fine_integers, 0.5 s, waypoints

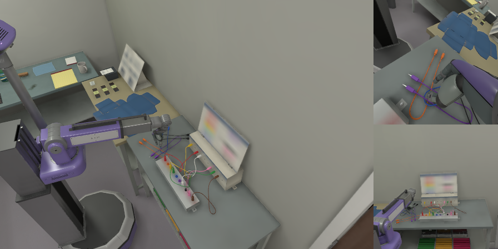R 609 34 74, -3 -36 -93, -43 85 -31, 8, tips 15 29 122, 15 67 123, 6 36 86, -9 31 78, -18 32 70. Base. Camera 462 -1136 1392, 21 68 -70, 95 -32 -3
60883,3362,7379,6431,-29174,5279,807,1456,2861,12194,1543,6704,12286,621,3633,8634,-866,3144,7839,-1824,3221,7021,0,0,0

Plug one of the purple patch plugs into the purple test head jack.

60610,-134,4496,7964,-27020,2124,775,1419,2820,12194,1534,6711,12281,617,3640,8649,-883,3135,7715,-1786,3248,7073,-7,7,0
